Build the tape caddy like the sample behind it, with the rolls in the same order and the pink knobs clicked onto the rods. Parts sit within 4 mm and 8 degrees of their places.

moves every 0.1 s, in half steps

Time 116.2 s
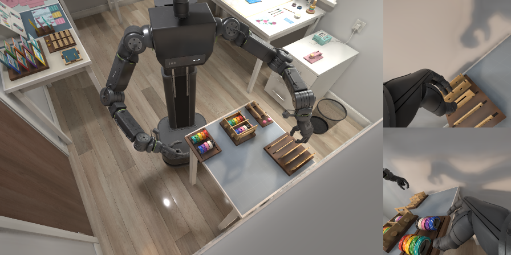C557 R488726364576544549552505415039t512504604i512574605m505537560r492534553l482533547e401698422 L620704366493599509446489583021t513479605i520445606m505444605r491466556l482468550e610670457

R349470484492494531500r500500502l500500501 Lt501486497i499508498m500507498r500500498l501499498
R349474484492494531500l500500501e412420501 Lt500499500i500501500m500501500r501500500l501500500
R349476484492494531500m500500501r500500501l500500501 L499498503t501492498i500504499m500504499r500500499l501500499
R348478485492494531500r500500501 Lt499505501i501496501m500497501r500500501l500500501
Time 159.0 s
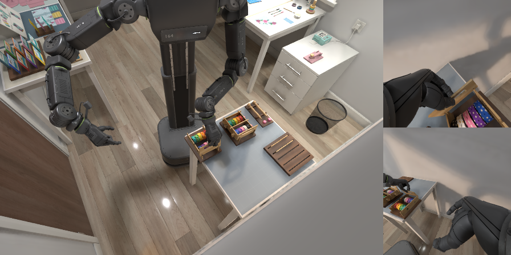C557 R422684357545577545553518417039t512504604i512574605m505537562r492534556l482533550e371631426 L523719366499599488451510586000t512471605i518458604m503458603r492466556l482467550e557675454

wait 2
L496502502499498494500
L494506501500498487500
L494508501500498487500
L496508502
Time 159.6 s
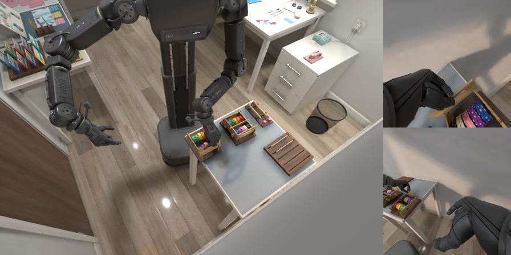C557 R422684357545577545553518417039t512504604i512574605m505537562r492534556l482533550e371631426 L523719365504599488451513586000t512471605i518458604m503458603r492466556l482467550e555676453

L499506503
hold
L502502504
hold
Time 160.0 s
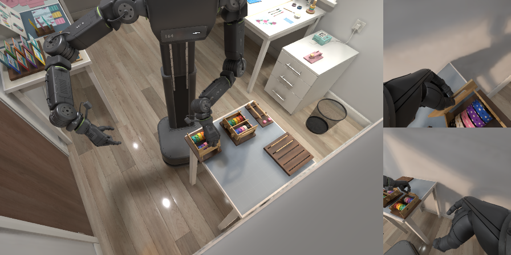C557 R422684357545577545553518417039t512504604i512574605m505537562r492534556l482533550e371631426 L522720365505599487451514586000t512471605i518458604m503458603r492466556l482467550e554676453

L498502505
L499500507503500501500
L503500501513500507500
L509500491525500514500
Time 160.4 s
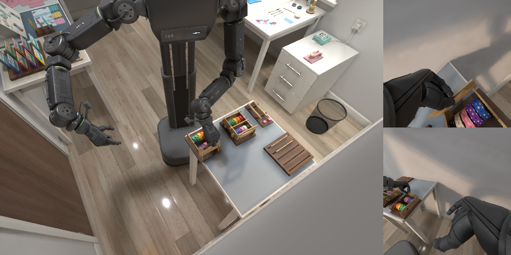C557 R422684357545577545553518417039t512504604i512574605m505537562r492534556l482533550e371631426 L522721366504599490450511586000t512471605i518458604m503458603r492466556l482467550e554676453

L512502485533500521500
L513502482533500521500
L510500488524500517500
hold
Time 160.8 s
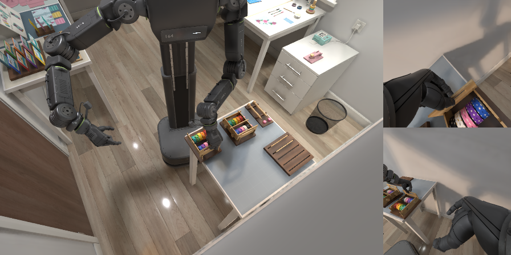C557 R422684357545577545553518417039t512504604i512574605m505537562r492534556l482533550e371631426 L524721364494599508450490586000t512471605i518458604m503458603r492466556l482467550e554674447

hold
L501498502
hold
hold
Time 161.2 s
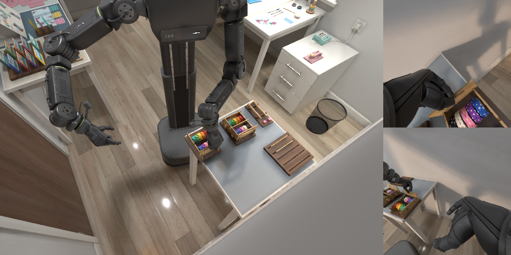C557 R422684357545577545553518417039t512504604i512574605m505537562r492534556l482533550e371631426 L523721364492599510450488586000t512471605i518458604m503458603r492466556l482467550e554674446

hold
hold
hold
L504502500505500506500
L507504496511500512500
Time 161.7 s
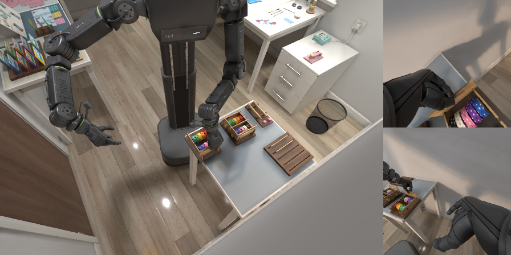C557 R422684357545577545553518417039t512504604i512574605m505537562r492534556l482533550e371631426 L524722363491599511451485586000t512471605i518458604m503458603r492466556l482467550e554674446

L507508496511500512500
L504508498
hold
hold
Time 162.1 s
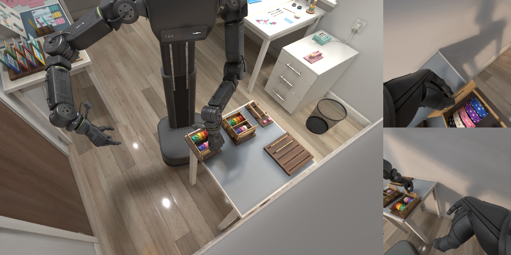C557 R422684357545577545553518417039t512504604i512574605m505537562r492534556l482533550e371631426 L524723363486598515451480585000t512471605i518458604m503458603r492466556l482467550e554673444

hold
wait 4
Lt500497499i500499500m500499500
Lt500499500i500501500m500501500
Lt500501500i500499500m500499500
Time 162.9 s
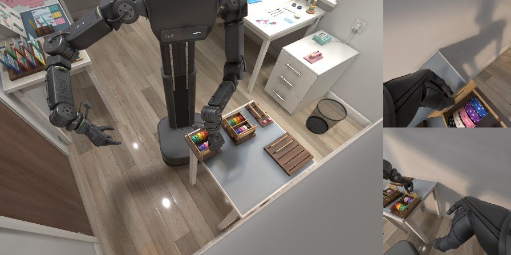C557 R422684357545577545553518417039t512504604i512574605m505537562r492534556l482533550e371631426 L524723363486598515451480585001t512471606i518457604m503457603r492466556l482467550e554673444

L503496501t500502500i500499500m500499500
L503480501t500502500i500498500m500498500e518492491
L501460497496502502500t500503500i500497500m500497500e584456449
L537460506497500499500t500505499i500492500m500491501e632430442
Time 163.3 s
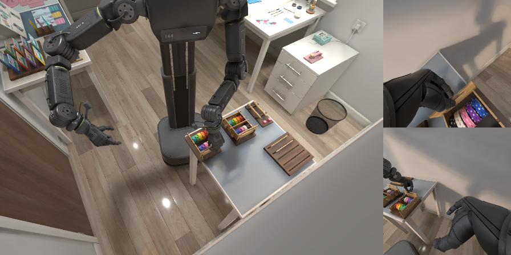C557 R421684357545577545553518417039t512504604i512574605m505537562r492534556l482533550e371631426 L523720362486598514452481585006t512474606i518455604m503456603r492466556l482467550e557671442

L587470515498498496500t501503499i501491501m501491501e642430469
L629486523497496495500i502493501m501493501e622448513
L648496524495496496500t501500500m501497501e601462542
L654504523495496494500i501498500m501498501e589466553
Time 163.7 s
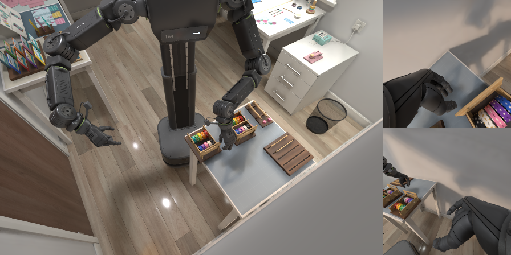C557 R422684357545577545553518417039t512504604i512574605m505537562r492534556l482533550e371631426 L541717364489599512450484585018t513477605i519447605m504446605r492466556l482467550e579662441

L656512522494498492500e581466555
L655518520492498493500e570468556
L656520518492498493500e558472555
L657524519492498493500
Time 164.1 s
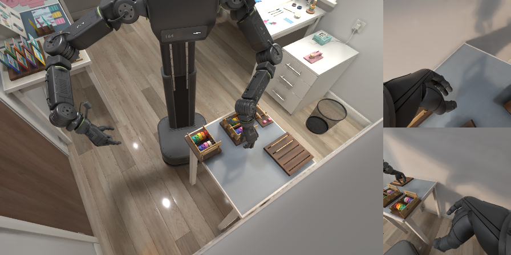C557 R422684357545577545553518417039t512504604i512574605m505537562r492534556l482533550e371631426 L567719367492599508448489585019t513477605i520445605m505445605r492466556l482467550e592656451

L655526520494498492500
L656528522494496492500
L655528520492496493500
L653532521492496493500
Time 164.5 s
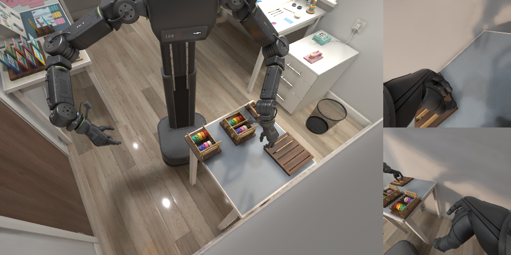C557 R422684357545577545553518417039t512504604i512574605m505537562r492534556l482533550e371631426 L593724370496600504447495584019t513477605i520445605m505445605r492466556l482467550e599652458

L652532519492498493500
L639534520495498494500
L622532517495498494500e504490487
L585532512e496498480
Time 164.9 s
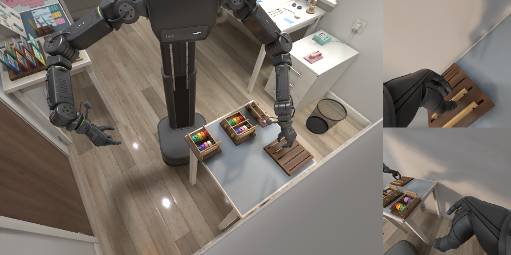C557 R422684357545577545553518417039t512504604i512574605m505537562r492534556l482533550e371631426 L618730373499600500446499584019t513477605i520445605m505445605r492466556l482467550e601649458

L549530508e491504478
L520522503
L506512503
hold
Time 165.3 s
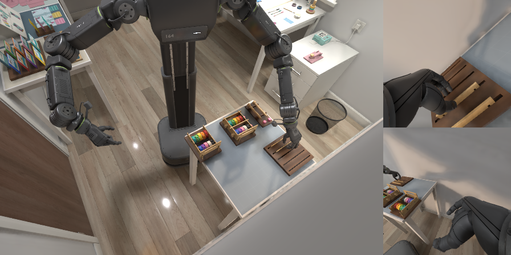C557 R422684357545577545553518417039t512504604i512574605m505537562r492534556l482533550e371631426 L624734374500600499445501584019t513477605i520445605m505445605r492466556l482467550e600649456

hold
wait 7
L498500501
hold
hold
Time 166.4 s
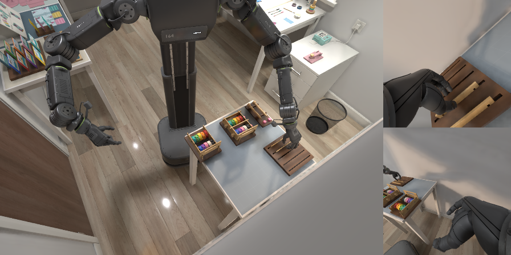C557 R422684357545577545553518417039t512504604i512574605m505537562r492534556l482533550e371631426 L624735374500600499445501584019t513477605i520445605m505445605r492466556l482467550e600650455

hold
L497512504
L496524505
L495530507
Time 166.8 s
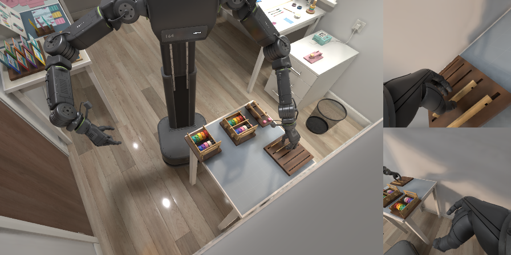C557 R422684357545577545553518417039t512504604i512574605m505537562r492534556l482533550e371631426 L623737374500600499445501584019t513477605i520445605m505445605r492466556l482467550e599651455

L497524508
L497516508
hold
hold
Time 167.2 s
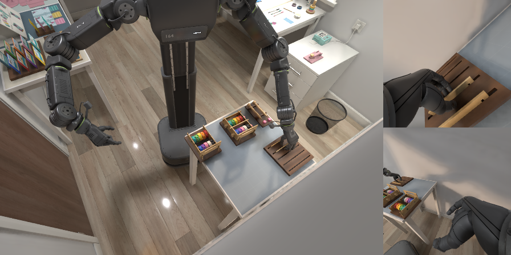C557 R422684357545577545553518417039t512504604i512574605m505537562r492534556l482533550e371631426 L623740375500600499445501584018t513476605i520445605m505445605r492466556l482467550e597652454

Lt500500499
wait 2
Lt500497500i498504500m498504500
Lt499494501
Lt499495501i499504500m499503501
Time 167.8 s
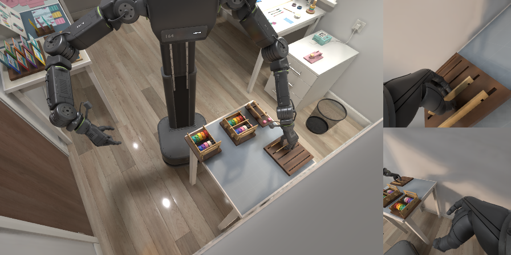C557 R422684357545577545553518417039t512504604i512574605m505537562r492534556l482533550e371631426 L623740375500600499445501584014t513475605i518448605m503448605r492466556l482467550e597652454

Li500504500
Li500504500m500501500
Li500504500
Li499505499
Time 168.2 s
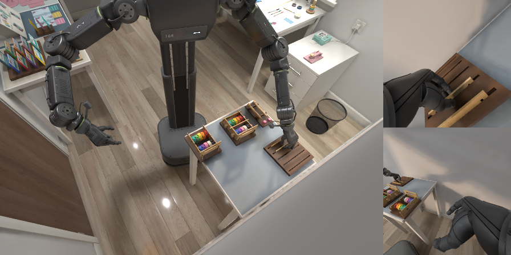C557 R422684357545577545553518417039t512504604i512574605m505537562r492534556l482533550e371631426 L623740375500600499445501584009t512473605i518453605m503450606r492466556l482467550e597652454

hold
hold
L496482502i500504499
L486462503i500505498
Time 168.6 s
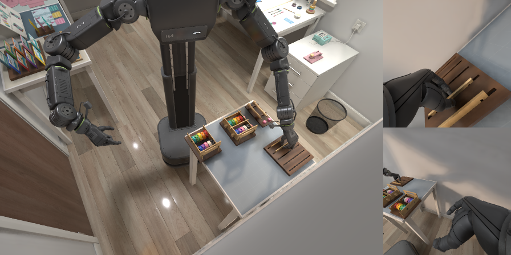C557 R422684357545577545553518417039t512504604i512574605m505537562r492534556l482533550e371631426 L623739375500600500445501584007t512472605i517455605m503450606r492466556l482467550e597652454

L453442504496500497500i500506497
L415434506494500497500t500499500
L382436508491502496500i500499500
L364440508490502494500i500497502e500508538
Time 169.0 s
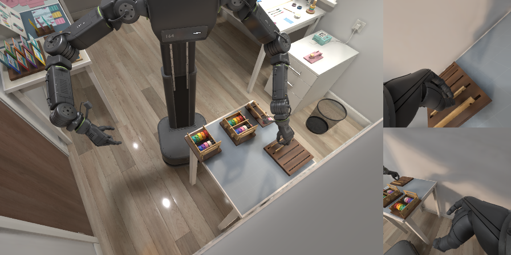C557 R422684357545577545553518417039t512504604i512574605m505537562r492534556l482533550e371631426 L611730375502600497446504584003t512471605i517460602m503450606r492466556l482467550e601651463

L354448506490502494500i500497502
L350452506490502494500i500498501
L348458507491502496500
L346462508491502496500
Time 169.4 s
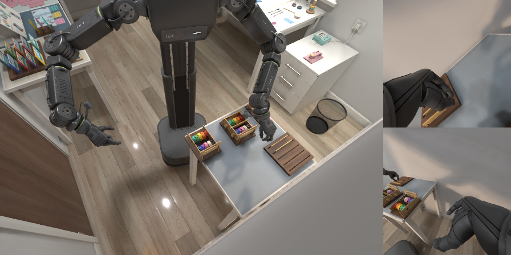C557 R422684357545577545553518417039t512504604i512574605m505537562r492534556l482533550e371631426 L587721376506599491447511584005t512471605i517457604m503450606r492466556l482467550e598655467

L345466509491502496500e448550491
L344468507491502496500e439552482
L344472507491502496500e428554479
L344478507491502496500e408562483
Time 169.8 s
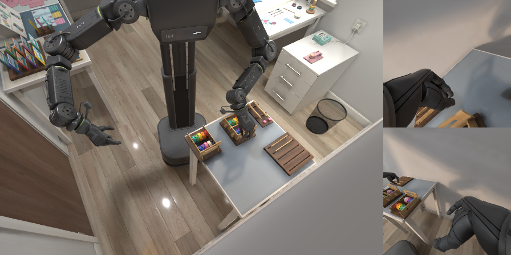C557 R422684357545577545553518417039t512504604i512574605m505537562r492534556l482533550e371631426 L561716377509599486448516584005t512471605i517456604m503450606r492466556l482467550e588663465

L344482507491502496500e375574502
L344488507491502496500e344578521
L345498511491502496500e320570536
L352510510491502496500e325548533
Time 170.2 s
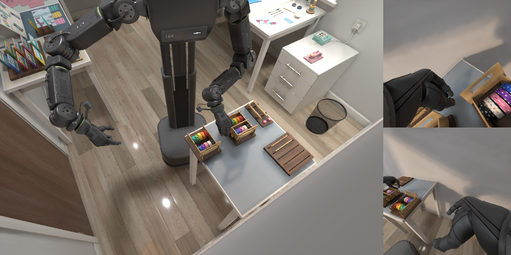C557 R422684357545577545553518417039t512504604i512574605m505537562r492534556l482533550e371631426 L534714378511598481450522584005t512471605i517456604m503450606r492466556l482467550e564676467

L374528510493500495500e363526518
L402542506
L442546506
L474540502
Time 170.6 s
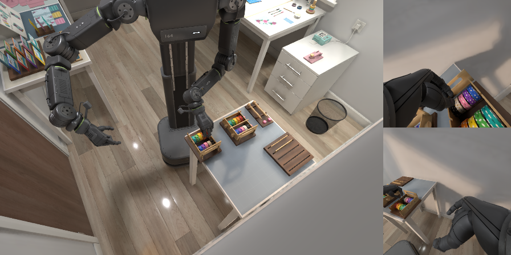C557 R421684357545577545553518417039t512504604i512574605m505537562r492534556l482533550e371631426 L516720378514597478450526583005t512471605i517456604m503450606r492466556l482467550e545679468

L493526504498502501500
L499512503
hold
hold
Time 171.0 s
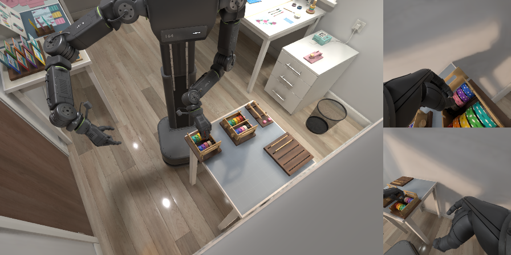C557 R422684357545577545553518417039t512504604i512574605m505537562r492534556l482533550e371631426 L514723379513596478451526583005t512471605i517456604m503450606r492466556l482467550e544679468

hold
hold
hold
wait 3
L505480502t501501499i503493501m502500499
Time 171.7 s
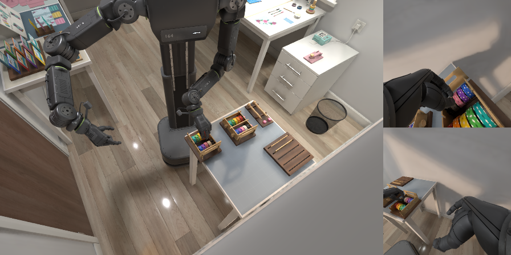C557 R422684357545577545553518417039t512504604i512574605m505537562r492534556l482533550e371631426 L515723379513597478451526583005t512471605i517456604m503450606r492466556l482467550e544679468

L517462502t501505499i503489501m502496499
L553456502504498503500
L592464499506498503500t500504500
L625478498507498505500i500498500e562494524
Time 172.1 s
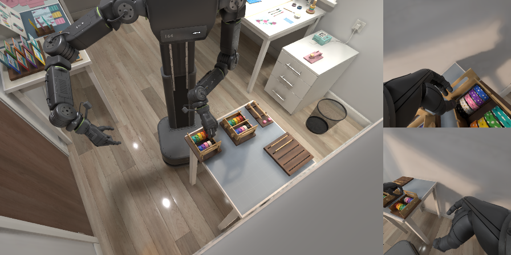C557 R421684357545577545553518417039t512504604i512574605m505537562r492534556l482533550e371631426 L524717378512597480450523583017t513475604i520446605m505446605r492466556l482467550e549679470

L643488497508498507500e548494536
L652496497510498506500e549492533
L655502498509498504500e564486523
L655506498506498503500e583478511
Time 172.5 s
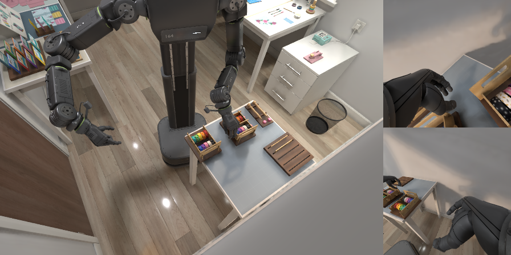C557 R422684357545577545553518417039t512504604i512574605m505537562r492534556l482533550e371631426 L549716378509599486448517584018t513476604i520445605m505446605r492466556l482467550e558677475

L654510496506498503500e589472505
L654512496507498505500e588468499
L654516496507498505500e583464495
L652518497507498505500e579462492
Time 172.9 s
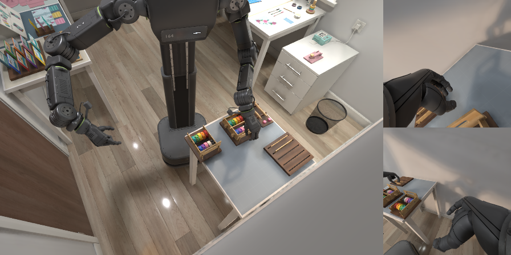C557 R422684357545577545553518417039t512504604i512574605m505537562r492534556l482533550e371631426 L575719377506599490447511584018t513476604i520445605m505446605r492466556l482467550e573672476

L651520500507498505500e575460488
L650522498507498505500e569460482
L650526498508498503500e561460475
L650532498508498503500
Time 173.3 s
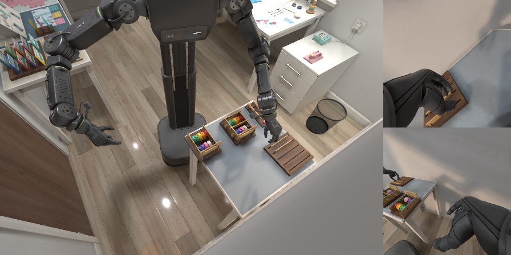C557 R422684357545577545553518417039t512504604i512574605m505537562r492534556l482533550e371631426 L600723376503600495447506584018t513476604i520445605m505446605r492466556l482467550e585666473

L646536498506498503500
L626542499505498504500
L599544500504498503500
L559542501
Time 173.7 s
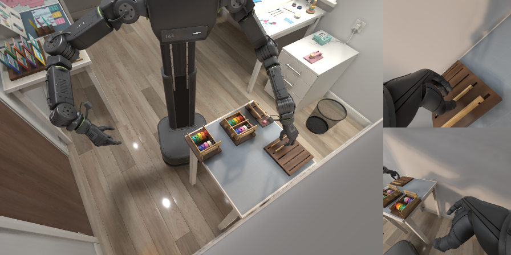C557 R422684357545577545553518417039t512504604i512574605m505537562r492534556l482533550e371631426 L620731376500600498446502584018t513476604i520445605m505446605r492466556l482467550e592660465

L528534501
L508522503
hold
hold
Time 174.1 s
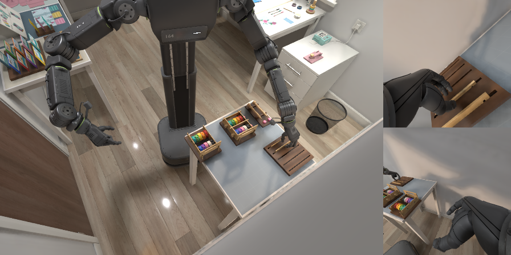C557 R422684357545577545553518417039t512504604i512574605m505537562r492534556l482533550e371631426 L623735376501600498446502584018t513476604i520445605m505446605r492466556l482467550e591661462

hold
hold
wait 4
L500512500
L502524499
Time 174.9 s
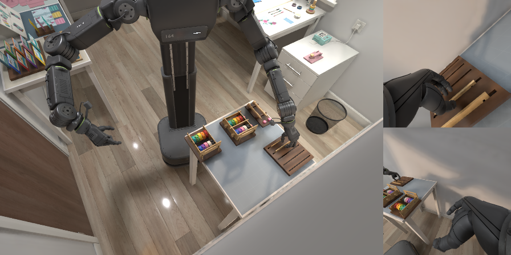C557 R422684357545577545553518417039t512504604i512574605m505537562r492534556l482533550e371631426 L623736375501600498446502584018t513476604i520445605m505446605r492466556l482467550e591661462

L504528495
L504522495
L503512496
L502506499
